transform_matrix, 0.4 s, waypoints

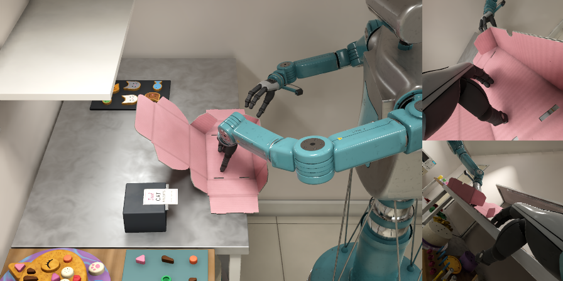R 453 -288 854, 47 59 -65, 40 51 76, 76, tips 15 2 124, 21 92 125, 4 92 125. L 561 43 897, 19 -1 -98, -2 100 -2, 75, tips 11 -2 124, 19 -92 125, 4 -92 125. Base. Camera 572 1429 2015, 2 -80 -60, -100 -2 0
right matrix: -0.783 0.405 0.473 0.453 0.622 0.512 0.592 -0.288 -0.002 0.757 -0.653 0.854; gripper: 0.076; thumb: 0.015 0.002 0.124; index: 0.021 0.092 0.125; middle: 0.004 0.092 0.125
left matrix: -0.981 -0.019 0.191 0.561 -0.021 1.000 -0.013 0.043 -0.191 -0.017 -0.981 0.897; gripper: 0.075; thumb: 0.011 -0.002 0.124; index: 0.019 -0.092 0.125; middle: 0.004 -0.092 0.125
base: 0.000 0.000 0.000

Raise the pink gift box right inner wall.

right matrix: -0.781 0.399 0.481 0.454 0.625 0.501 0.599 -0.284 -0.001 0.768 -0.640 0.819
left matrix: -0.984 -0.014 0.175 0.557 -0.013 1.000 0.003 0.045 -0.175 0.000 -0.985 0.885; gripper: 0.074; thumb: 0.015 -0.002 0.124; index: 0.021 -0.091 0.126; middle: 0.004 -0.091 0.125
